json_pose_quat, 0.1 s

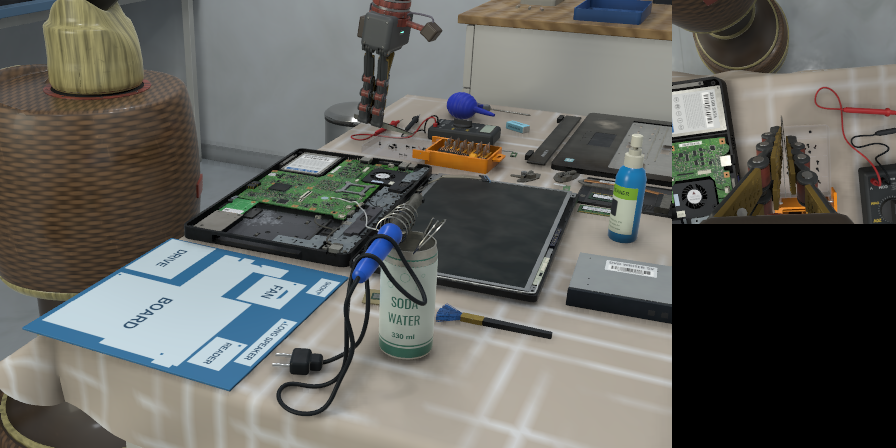R 515 -26 71, -13 7 -99, 49 87 0, 5. Base. Camera 417 -1443 457, 2 92 -39, 100 -2 1
{"arm": {"position": [0.515, -0.026, 0.071], "rotation": [0.070, -0.251, -0.965, -0.018], "gripper": 0.005}, "base": [0.000, 0.000, 0.000]}

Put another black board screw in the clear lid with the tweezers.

{"arm": {"position": [0.496, -0.073, 0.079], "rotation": [0.084, -0.313, -0.946, -0.026], "gripper": 0.007}}
